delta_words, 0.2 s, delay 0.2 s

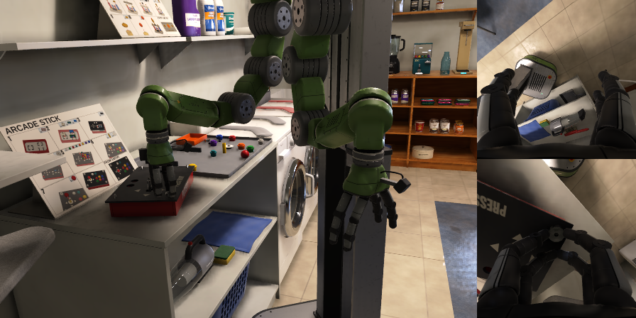R -228 405 1035, 0 100 1, 38 0 -93, 18, tips 18 -17 146, 18 17 146, -18 6 142, -18 -5 142. L 247 401 758, 0 100 0, -81 0 -58, 126, tips 18 74 147, 18 -74 147, -18 -74 147, -18 74 147. Base. Camera 477, -1 29 96, 100 5 0

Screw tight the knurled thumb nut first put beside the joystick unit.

R right 1 away 16 cw 54 close 15t500520491i500472487m500486493r500514493 L right 0 tipaway 0
